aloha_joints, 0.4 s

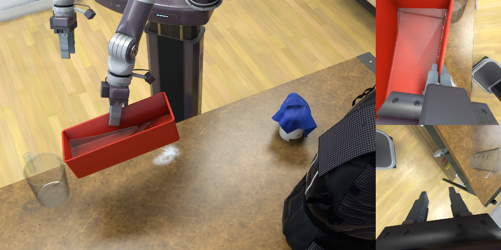R joints 1 -16 56 112 54 8 22, 395 -167 1177, 39 11 -91, 88 23 41, 45. L joints -8 37 20 69 2 33 -53, 623 102 1190, 35 -7 -93, -82 -51 -27, 7. Torso joints 928. Camera 1429 597 2260, -61 -21 -76, -32 95 0
[-0.147, 0.649, 0.357, 1.200, 0.032, 0.569, -0.925, 0.08, 0.011, -0.275, 0.973, 1.949, 0.938, 0.145, 0.392, 0.48, 0.928]

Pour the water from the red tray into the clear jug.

[-0.258, 0.959, 0.199, 0.859, -0.209, 0.735, -0.743, 0.00, 0.012, -0.280, 0.976, 1.951, 0.939, 0.146, 0.391, 0.48, 0.928]
